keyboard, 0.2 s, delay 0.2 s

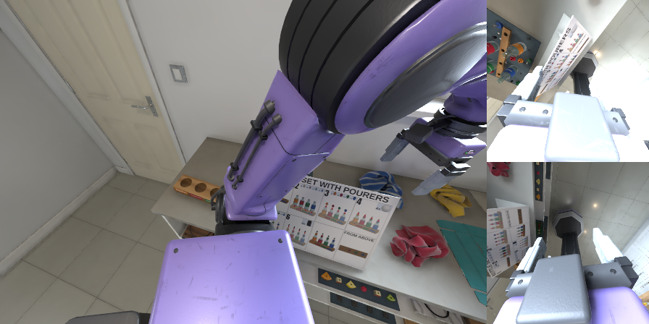R 438 270 -115, 0 100 0, 9 0 -100, 94. L 387 297 255, 0 100 0, 9 0 -100, 94. Base. Head 85 46. Camera 703, 0 72 70, 100 0 0

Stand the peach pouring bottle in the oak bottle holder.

L> a10 f14 w24 e2 x44
